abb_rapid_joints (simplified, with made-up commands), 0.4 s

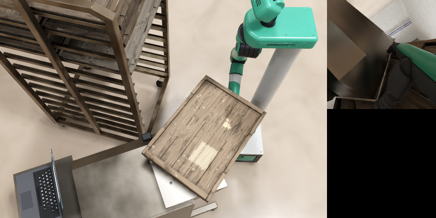R joints -82 -33 110 33 37 -141, 260 354 992, 84 35 41, -37 93 -4, 119, tips 19 -44 130, 30 160 130, 5 159 132. Camera 434 1003 2758, 5 -43 -90, -100 -4 -4
MoveAbsJ [-82.1,-33.1,109.7,33.4,37.1,-141.3], v10, fine, tool0;
g_MoveTo 119.0;
Set_thumb [19.2,-43.6,130.3];
Set_index [30.0,159.8,130.4];
Set_middle [5.0,159.4,131.9];

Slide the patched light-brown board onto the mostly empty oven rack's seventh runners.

MoveAbsJ [-70.0,-34.2,110.1,4.7,31.7,-112.1], v300, fine, tool0;
g_MoveTo 118.6;
Set_thumb [21.0,-44.4,130.1];
Set_index [30.0,159.4,130.5];
Set_middle [5.4,159.7,131.6];
